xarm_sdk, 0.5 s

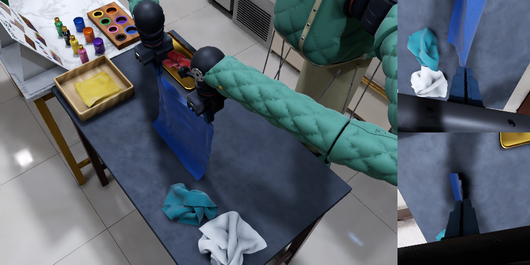R 667 -82 265, -4 -1 -100, -99 -13 4, 2. L 636 177 284, -3 0 -100, -99 -11 3, 2. Base. Camera 992 712 1104, -30 -50 -81, -86 51 0
right.set_servo_cartesian([667.4, -82.4, 264.5, 177.8, 0.0, -82.6])
right.set_gripper_position(17)
left.set_servo_cartesian([636.4, 177.3, 284.2, 178.1, 0.0, -83.5])
left.set_gripper_position(12)
base.move(0.0, 0.0, 0.0)

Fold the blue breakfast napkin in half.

right.set_servo_cartesian([589.5, -90.8, 217.4, 173.9, 0.3, -79.6])
right.set_gripper_position(33)
left.set_servo_cartesian([559.6, 168.5, 236.3, 174.2, 0.2, -83.5])
left.set_gripper_position(0)
